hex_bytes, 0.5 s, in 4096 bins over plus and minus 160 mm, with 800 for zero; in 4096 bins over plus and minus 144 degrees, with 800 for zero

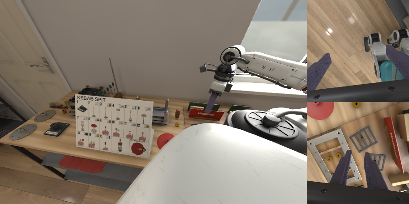R 288 351 399, 0 100 0, 61 0 79, 30. L -311 198 -197, 0 100 0, 61 0 79, 128. Base. Head -52 38. Camera 563, 0 61 79, 100 0 0

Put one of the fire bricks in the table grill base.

4E5CD99C68027FA9AAC47800800800800800800000800800800800800
